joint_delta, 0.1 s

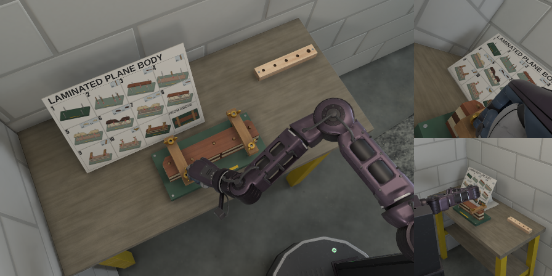R joints 78 77 -99 106 22 -65 102, 504 -445 134, 26 -16 -95, 66 -69 29, 0, tips 18 37 68, 14 42 105, 5 36 63, -9 34 55, -19 33 51. Torso joints 720. Base. Camera 529 -175 1177, -8 -34 -94, -98 19 1

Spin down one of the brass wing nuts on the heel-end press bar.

R553462449442523525494500t501501500i500500500m500500500r500500500l500500500 T498
